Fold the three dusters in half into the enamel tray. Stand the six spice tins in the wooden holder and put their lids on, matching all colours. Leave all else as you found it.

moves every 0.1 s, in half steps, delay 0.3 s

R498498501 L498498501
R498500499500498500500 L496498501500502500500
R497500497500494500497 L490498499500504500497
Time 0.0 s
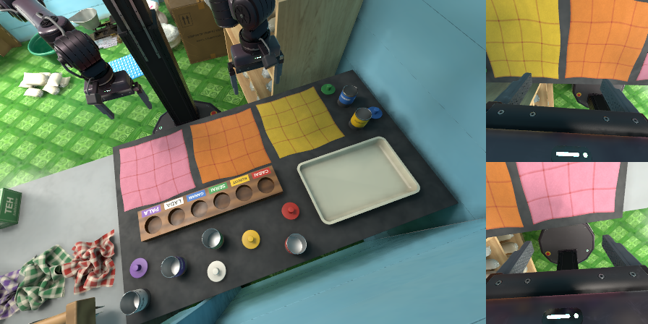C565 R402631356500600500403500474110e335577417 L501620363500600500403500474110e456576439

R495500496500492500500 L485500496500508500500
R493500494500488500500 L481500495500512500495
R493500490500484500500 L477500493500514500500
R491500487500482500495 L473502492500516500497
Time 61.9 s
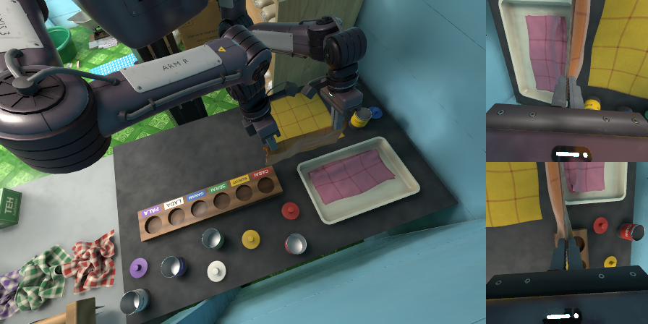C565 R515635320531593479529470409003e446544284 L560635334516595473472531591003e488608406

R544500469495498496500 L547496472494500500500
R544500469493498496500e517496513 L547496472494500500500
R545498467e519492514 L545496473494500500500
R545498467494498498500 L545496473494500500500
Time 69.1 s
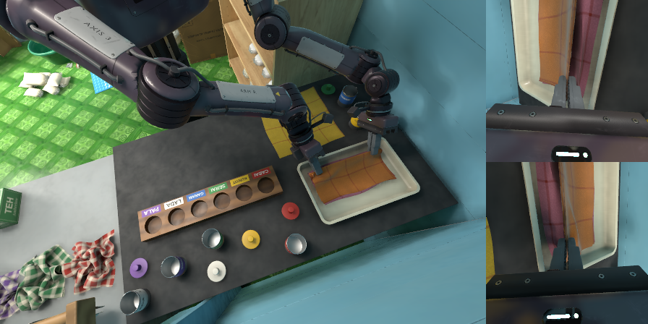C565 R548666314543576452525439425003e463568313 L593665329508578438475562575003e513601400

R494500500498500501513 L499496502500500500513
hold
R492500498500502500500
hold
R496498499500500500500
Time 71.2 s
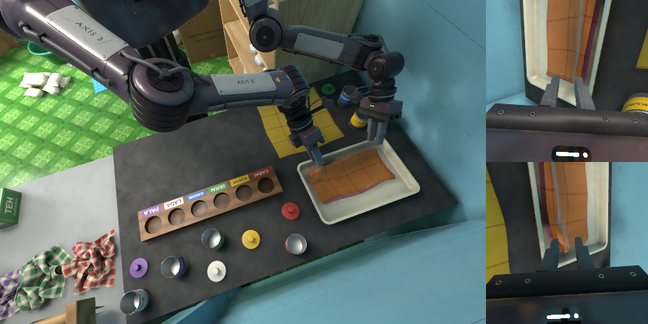C565 R547656319543576451525438425024e462565310 L592655334508578439474561575024e509602399

hold
R496498501
hold
hold
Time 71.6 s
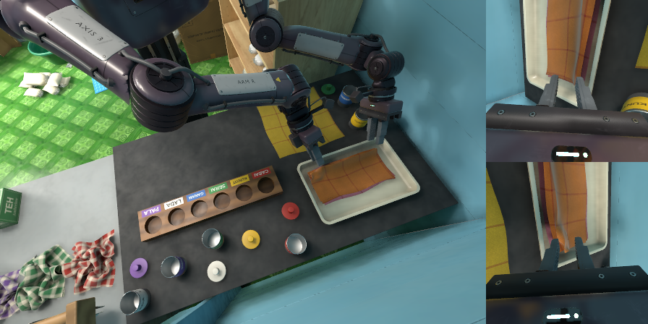C565 R547656319543576451525438425024e462565310 L592655334508578439474561575027e509602399

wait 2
L496496499
R494498498 L494496498
hold
L496496501
hold
R498498501
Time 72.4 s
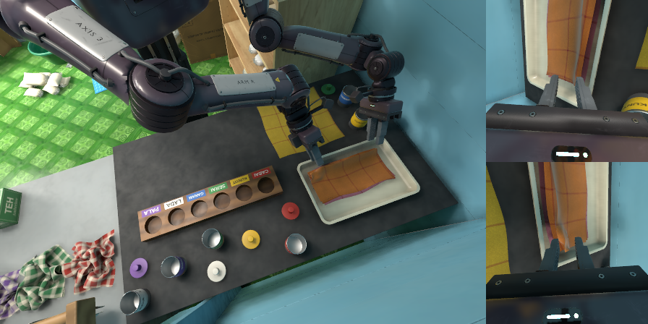C565 R546656318543576451525438425024e462565309 L592655334508578439474561575027e509602399

R497498503500500500503
R492498506502500501500 L493498504502500499500
R488500511505502504506 L488500511506500500503
R482502518509502507500e501500504 L482502520510500501500e490502499
R480504527512502508504 L478502527514498502507
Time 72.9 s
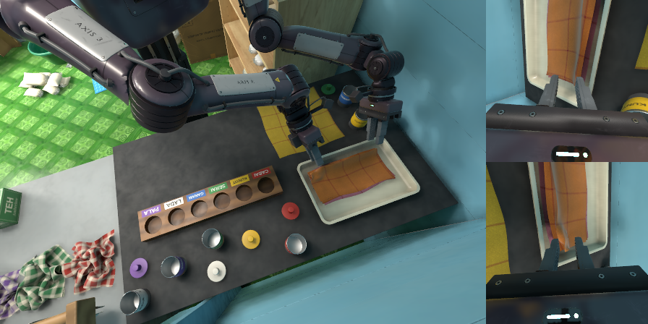C565 R546656319543576452525439425024e462566309 L592655334508579439474561575027e508603400

R474504534514502508500 L474504534518498503500
R468506539518502511503 L470504539520498502504
R468506541517502513500 L470504539520498502500
R470506541517504513504 L468506541520498504503
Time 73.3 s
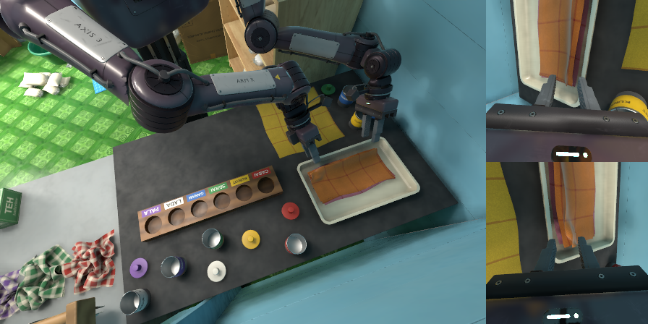C565 R543657324538582457527446421034e461567309 L588656339508584446473554580034e504604401

R470506541520504512500 L470506541522498504500
R470504541518502511504 L470504541522500502504
R470504541518502511500e502506507 L470504541520500502500
R469504543518504511504 L468506541520498502504
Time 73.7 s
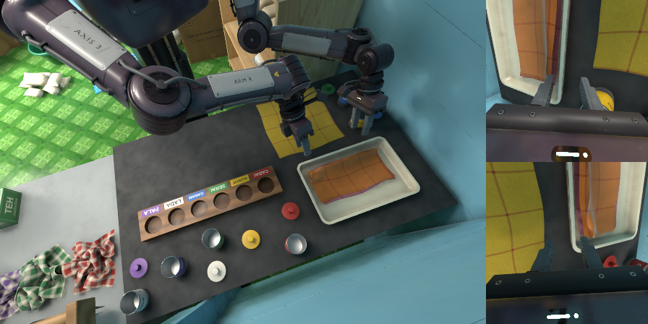C565 R536658333529590468530460413041e459570310 L582658348507591460471540587041e499606404

R468506541517502513500 L468506541522498502500
R467508543517502513503 L470506541520498504504
R467512545515502513500 L467510543518498503500
R465514544515502513504 L465514544518500503503
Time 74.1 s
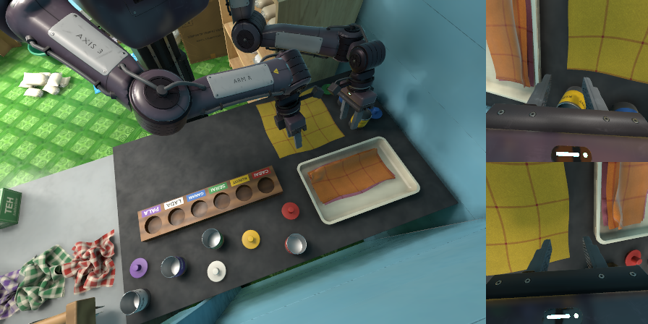C565 R530660342520596480531474408049e459572311 L575659357506597475469525592049e495608409

R462518545513502514500 L462518547517500505500
R464522548511502513500 L462522547515500506503
R467520545509502511500 L465520542511500505500
R471516535507502510504 L471516535510500503500
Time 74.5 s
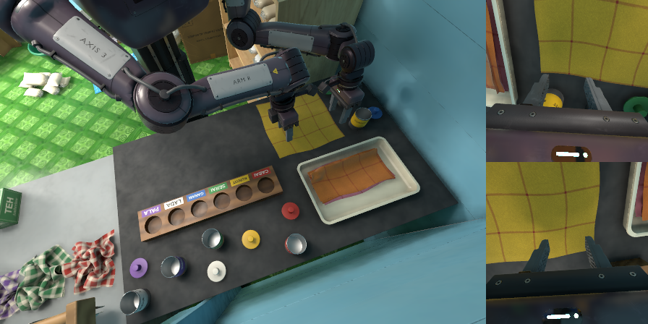C565 R523663352510599491531489406056e458576315 L568662367504599490468511594056e490609414

R478512525506500508500 L478512525508500502500
R484508518505500505500 L484508518506502502500
hold
R496500501 L495500503
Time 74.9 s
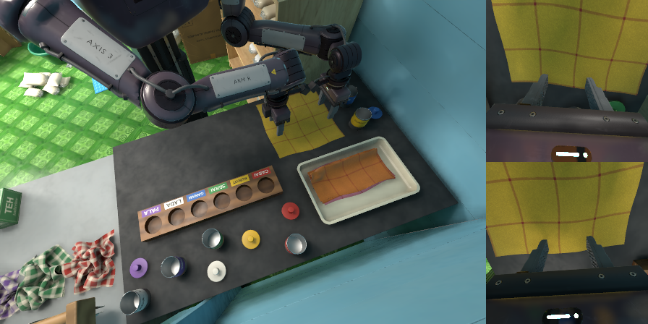C565 R516667361501600498531497405060e458579319 L562666376501600498468502595059e487610419

hold
hold
R498500499500500500495 L498500499500500500496
R500502500500498500488 L498502499500498500489
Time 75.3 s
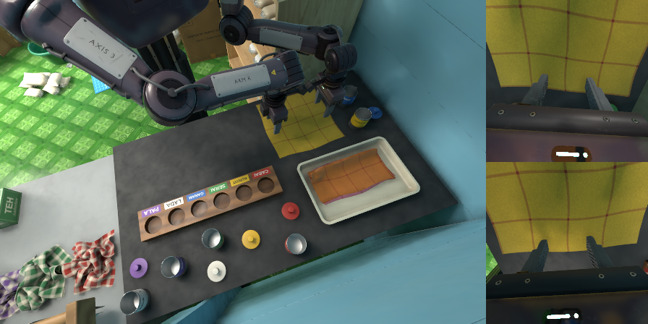C565 R515668362499600499531499405060e458579320 L560667377500600500469500595059e486610419

R500504500 L499504502
R500504500501500498481 L499506502500500500489
R498504501 L498506501
R498506499501498498485 L498506501500500500495
L498506501
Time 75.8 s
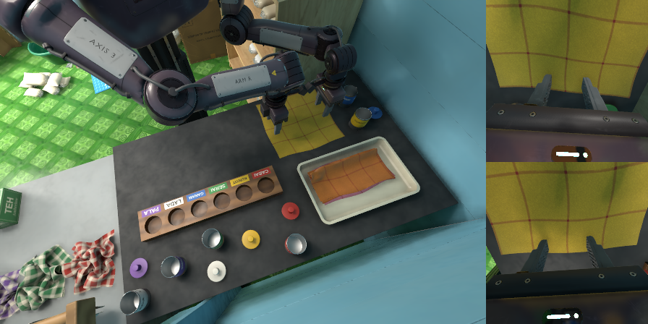C565 R515669362499600499531500405058e458580320 L561668377500600500468500595042e487610420

R498504499 L498504499
R498506501 L498504499
R498506501 L498506501
R498506499 L498506501
